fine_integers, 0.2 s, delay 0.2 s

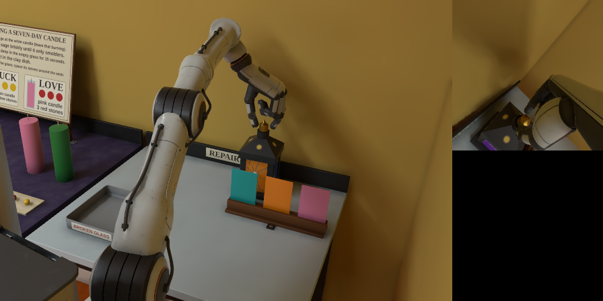R 792 102 1099, 1 1 -100, 38 -93 -1, 18, tips 22 39 177, 21 94 178, 9 62 106, -14 57 94, -30 55 85. Base. Camera -410 -451 1667, 77 44 -45, 51 -86 4
79152,10156,109859,-30757,-6038,-122,1766,2162,3891,17677,2146,9422,17819,922,6151,10568,-1401,5701,9378,-3002,5508,8469,0,0,0

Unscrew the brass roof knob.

78968,10211,109666,-30817,-5770,88,1762,2209,3916,17677,2141,9397,17849,912,6168,10598,-1401,5701,9331,-2962,5497,8478,-1,-5,1
